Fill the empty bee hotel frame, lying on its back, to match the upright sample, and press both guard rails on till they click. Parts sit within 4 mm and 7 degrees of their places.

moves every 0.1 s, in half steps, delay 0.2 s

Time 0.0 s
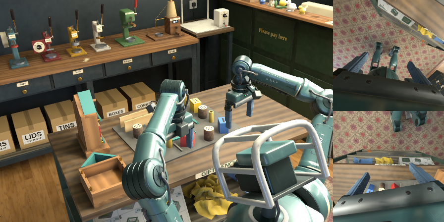C529 R559673538500600501425501434110e625644511 L499664479500600501575499567110e482631408

hold
R500498500 L500498500
R500490500e500490500 L500490500e500490500
R500480500e500478500 L500480500e500478500
R500470500e500470500 L500470500e500468500
R500462500e500464500 L500464500e500464500
R500454500e497458499 L500454500e501460502
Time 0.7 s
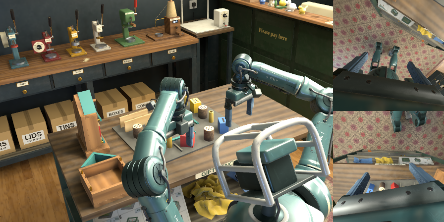C529 R559669538500600501425501434110e625640511 L499661479500600501575499567110e482627408

R500450500e496456497 L500450500e502458504
R500452500e497456499 L500452500e501458502
R500458500e500458500 L500458500e500458500
R500460500e500458500 L500460500e500458500
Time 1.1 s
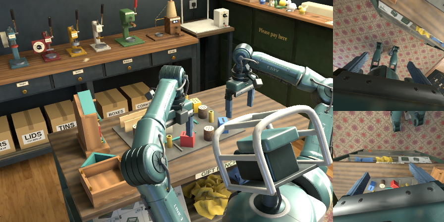C529 R559658538500600500425501434110e624630511 L499650479500600501575499567110e483618409

R500460500e500460500 L500460500e500458500
R500458500e500458500 L500458500e500458500
R500460500e500458500 L500460500e500458500
R500458500e500458500 L500458500e500458500
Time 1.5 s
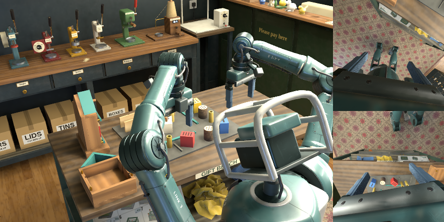C529 R559649538500600501425501434110e624621511 L499641479500600501575499567110e483609409

R500458500e500458500 L500456500e500458500
R500460500e500458500 L500458500e500458500
R500460500e500460500 L500460500e500460500
R500460500e500460500 L500462500e500460500
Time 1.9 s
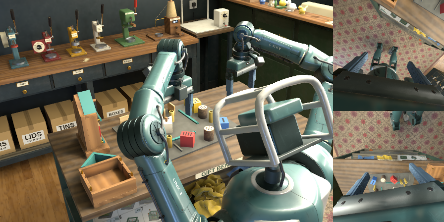C529 R559641538500600500425501434110e624612511 L499632479500600501575499567110e483599409

R500460500e500460500 L500460500e500460500
R500460500e500460500 L500460500e500460500
R500460500e500460500 L500460500e500460500
R500460500e500460500 L500460500e500460500
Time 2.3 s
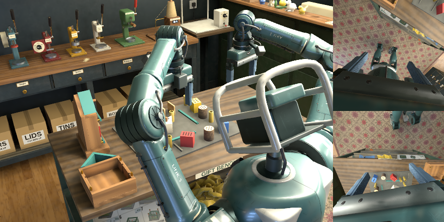C529 R559631538500600501425501434110e624603511 L499623479500600501575499567110e483591409

R500460500e500460500 L500460500e500460500
R500460500e500460500 L500462500e500460500
R500462500e500460500 L500462500e500460500
R500462500e501462502 L500462500e499460498
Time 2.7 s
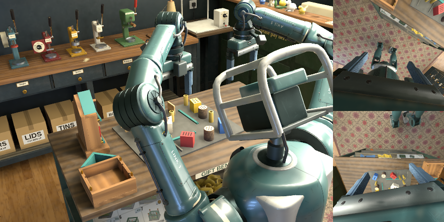C529 R559623538500600501425501434110e624594510 L499615479500600501575499567110e483582409

R500464500e501462502 L500464500e497460499
R500470500e504462503 L500470500e496460497
R500480500e504472503 L500478500e496470497
R500490500e503486501 Le499484498
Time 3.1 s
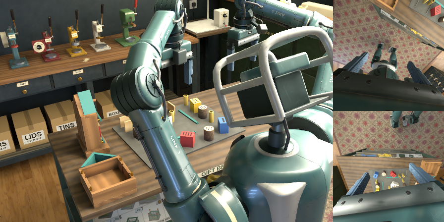C529 R559615538500600501425501434110e624586511 L499607479500600501575499567110e482573408

hold
R500498500
hold
L500498500
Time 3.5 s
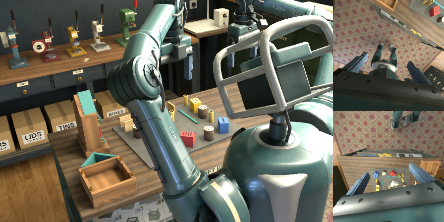C529 R559613538500600500425501434110e625584511 L499605479500600501575499567110e482571408

hold
L491498491
L479500477
L463498458
L448498441e466506441
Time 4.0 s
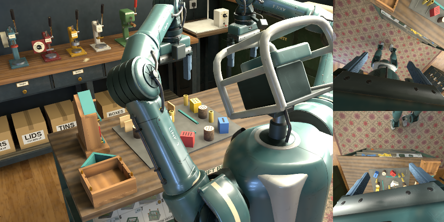C529 R559613538500600500425501434110e625584511 L496605476500600501575499567110e480571406

L439498432e463510431
L437498428e462514429
L437498428e463520431
L437500427e464524433
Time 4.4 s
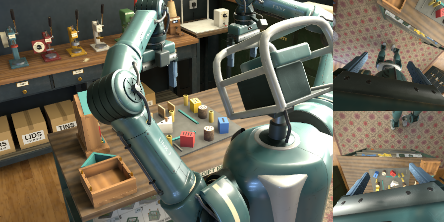C529 R559613538500600500425501434110e625584511 L483605461500600501575499567110e472574392

L437500428e468526436
L438498430e472528440
L448498441e479526453
L463498458e486518467
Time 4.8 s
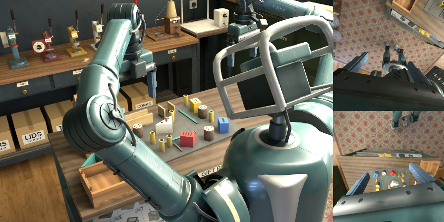C529 R559613538500600500425501434110e625584511 L469605445500600501574499567110e465579377

L480500479
L492500493
hold
hold
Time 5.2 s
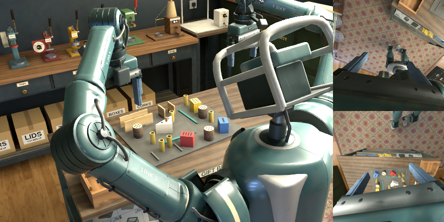C529 R559613538500600501425501434110e625584511 L465605441500600501574499567110e463582373

hold
B501499503
B503496510
B506493520
B509489531
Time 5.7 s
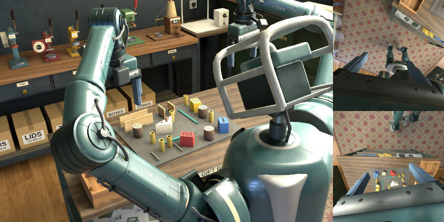C529 R558613538500600501425501434110e624584513 L465605440500600501574500567110e464582372

B512486541
B515483549
B517480556
B519478563
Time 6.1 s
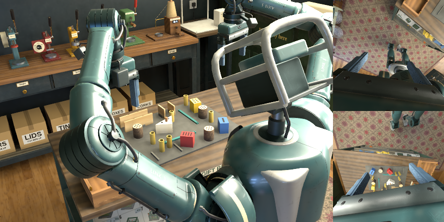C529 R544613545500600501434501425110e613584526 L464605436500600501565499576110e470582369

B521477570
B523475575
B524474577
B525473579
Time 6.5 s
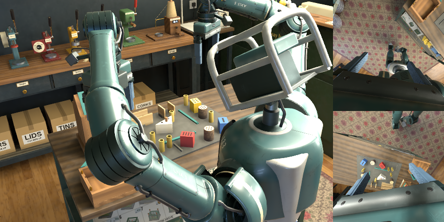C529 R519613552500600501451501413110e590584548 L463605429500600501548499588110e483582364

B525473580
B525473579
B524474577
B523476574
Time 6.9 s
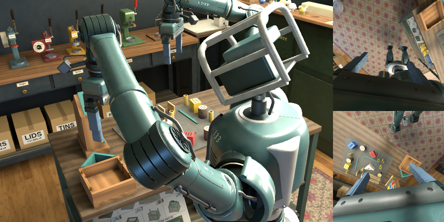C529 R489613553500600501473501404110e559584567 L464605421500600501526499597110e499582362

B521477569
B519479563
B517481556
B514484548
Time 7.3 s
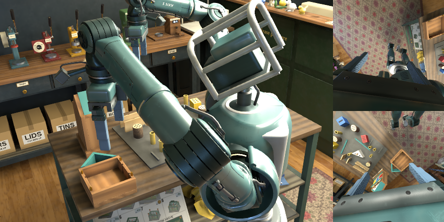C529 R463613548500600501494501400110e528584576 L466605414499600501505499600110e513582364

B511486539
B509489529
B506493520
B503497509
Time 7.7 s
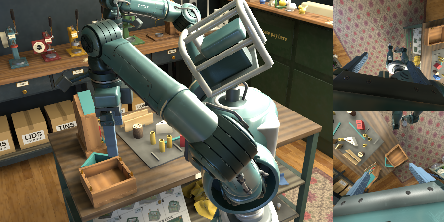C529 R449613543500600501506501400110e510584579 L468605410499600501493499600110e521582366

hold
hold
hold
hold
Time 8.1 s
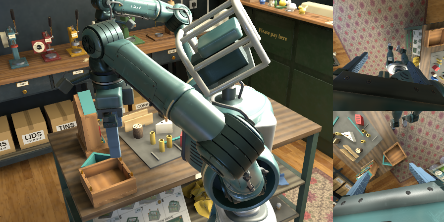C529 R446613542500600501508501400110e507584579 L469605409499600500491499600110e522582367

hold
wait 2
R499500503
R497498508498504501500
R497498517499510503500
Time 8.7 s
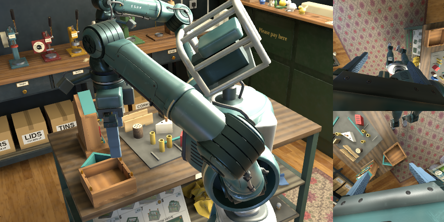C529 R446613542500600501508501400110e507584579 L469605409499600500491500600110e522582367

R495496530498516505500
R494494541496524506500e520504513
R491494554493530508500e525506514
R491494563491534509500e528510520
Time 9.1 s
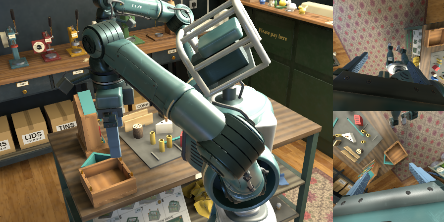C529 R445612547497600499499499400110e510585581 L469605409499600500491499600110e522582367

R493496575491540509500e530514523
R495500588491546509500e533518526
R497504597488550508500e534524528
R501510605487552509500e537528529
